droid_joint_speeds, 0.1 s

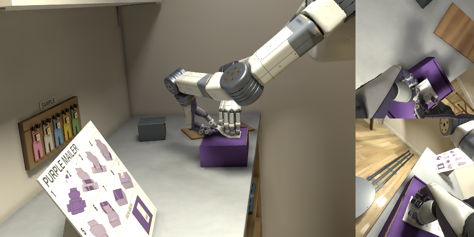R joints 40 41 -71 110 70 -55 -32, 385 -47 889, -2 0 -100, 1 100 0, 18, tips 15 30 125, 21 63 125, 4 63 125, -12 64 121, -27 66 109. L joints 51 9 -62 65 72 -90 51, 469 -39 907, -82 -24 -52, -56 14 82, 0, tips 15 -41 124, 21 -53 125, 5 -50 125, -12 -47 122, -27 -49 109. Torso joints 815. Base. Camera 248 1558 1335, 21 -95 -23, -98 -19 -8

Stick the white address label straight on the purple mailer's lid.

[0.01, -0.04, 0.00, -0.07, 0.02, 0.00, -0.03, 0.82, 0.000, 0.000, 0.000, 0.000, 0.000, 0.000, 0.000, 0.000, 0.000, 0.000, 0.000, 0.000, 0.000, 0.000, 0.000, 0.00, -0.01, 0.00, -0.03, 0.00, 0.00, -0.02, 1.00, 0.000, 0.000, 0.000, 0.000, 0.000, 0.000, 0.000, 0.000, 0.000, 0.000, 0.000, 0.000, 0.000, 0.000, 0.000, 0.000, 0.000, 0.000, 0.00]
